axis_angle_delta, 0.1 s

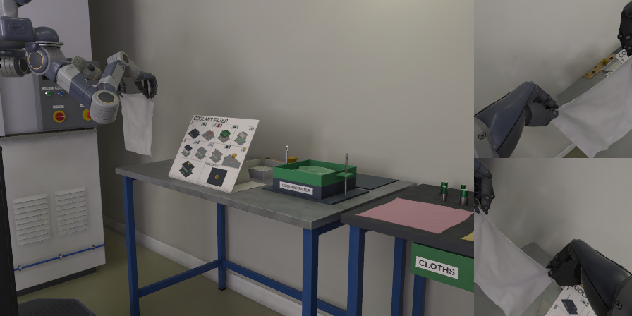R 526 -169 1218, 39 19 -90, 87 24 42, 0, tips 12 44 124, 21 46 124, 2 50 127, -13 47 122, -27 49 109. L 526 67 1217, 39 -17 -90, -89 19 -42, 0, tips 13 -46 124, 22 -52 126, 3 -51 125, -13 -47 122, -28 -49 109. Base. Camera -513 -1880 1270, 67 72 -17, 73 -68 -1

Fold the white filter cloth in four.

right position: 0.0 0.0 0.0; rotation: 0.80 -0.60 0.07 0.1; thumb: 1.0 4.2 -2.7; index: -0.4 -2.3 -1.3; middle: 0.3 -1.6 -1.0; ring: 0.0 0.0 0.0; little: 0.0 0.0 0.0
left position: 0.0 0.0 0.0; thumb: 0.9 -4.2 -2.7; index: -0.3 2.7 -1.4; middle: 0.2 1.3 -0.7; ring: 0.0 0.0 0.0; little: 0.0 -0.1 0.0
base: 0.0 0.0 0.0
